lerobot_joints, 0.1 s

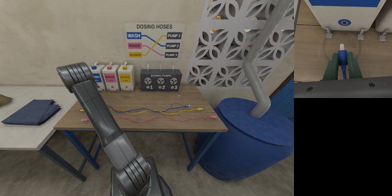R joints -29 52 58 -29 46 53, 771 248 59, 56 -8 -83, -13 -99 0, 17. Torso joints 348. Base. Camera -84 -21 553, 77 -20 -61, -26 -97 0
{"j1.pos": -29.4, "j2.pos": 51.7, "j3.pos": 57.9, "j4.pos": -28.5, "j5.pos": 45.6, "j6.pos": 52.8, "grip.pos": 15, "t1.pos": 348.2, "forward.pos": 0.0, "left.pos": 0.0, "turn_left.pos": 0.0}

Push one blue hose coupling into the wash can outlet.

{"j1.pos": -29.6, "j2.pos": 53.9, "j3.pos": 54.6, "j4.pos": -31.1, "j5.pos": 49.4, "j6.pos": 59.2, "grip.pos": 0, "t1.pos": 348.3, "forward.pos": 0.0, "left.pos": 0.0, "turn_left.pos": 0.0}
